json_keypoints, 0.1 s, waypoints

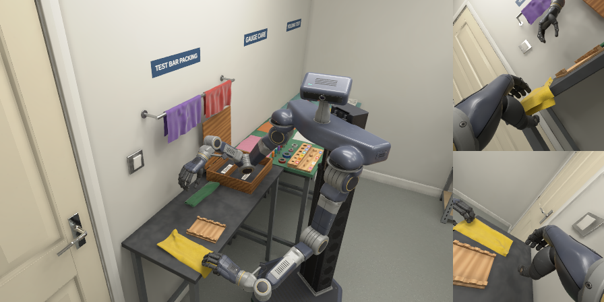R 554 -204 992, 32 19 -93, 80 47 38, 49, tips 15 15 125, 22 79 126, 4 79 125, -13 79 122, -28 82 110. L 572 90 796, 49 -68 -54, -32 44 -84, 56, tips 14 -11 124, 21 -82 125, 4 -82 125, -13 -83 122, -27 -85 109. Base. Camera 901 944 1831, -36 -80 -48, -91 41 1
{"right": {"points": [514.7, -226.8, 1103.3, 525.9, -220.1, 979.0, 581.3, -187.4, 1005.2], "thumb": [14.7, 14.6, 124.5], "index": [21.5, 79.1, 125.8], "middle": [4.0, 79.0, 125.4], "ring": [-12.8, 79.4, 121.8], "little": [-27.7, 81.6, 109.6]}, "left": {"points": [513.4, 172.1, 861.5, 560.0, 106.9, 764.5, 584.1, 73.5, 828.1], "thumb": [14.5, -11.4, 124.4], "index": [21.1, -82.0, 125.3], "middle": [3.5, -82.4, 125.4], "ring": [-12.6, -82.7, 121.7], "little": [-27.4, -84.5, 109.4]}, "base": [0.0, 0.0, 0.000]}

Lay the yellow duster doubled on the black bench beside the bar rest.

{"right": {"points": [514.7, -227.9, 1102.9, 526.1, -220.4, 978.8, 580.4, -187.2, 1004.9], "thumb": [14.8, 14.3, 124.5], "index": [21.5, 79.3, 125.8], "middle": [4.0, 78.6, 125.3], "ring": [-12.7, 78.1, 121.9], "little": [-27.7, 81.8, 109.6]}, "left": {"points": [520.1, 159.6, 863.1, 567.4, 95.3, 765.9, 592.0, 62.1, 829.2], "thumb": [14.6, -11.1, 124.4], "index": [21.1, -82.6, 125.3], "middle": [3.6, -81.6, 125.5], "ring": [-12.5, -82.3, 121.7], "little": [-27.4, -83.6, 109.5]}}
